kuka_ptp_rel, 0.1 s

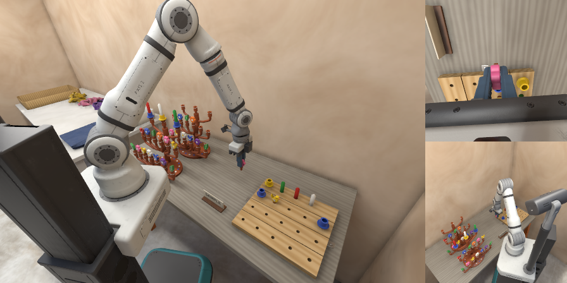R joints 56 36 119 -1 25 -117, 313 -384 136, 0 -1 -100, 88 -47 0, 12. Torso joints 594. Base. Camera -350 -426 667, 82 20 -53, 19 -98 -8

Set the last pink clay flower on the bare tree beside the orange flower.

PTP_REL {A1 -2.94, A2 -1.10, A3 0.53, A4 -0.05, A5 0.58, A6 2.99}
GRIP(0.4)
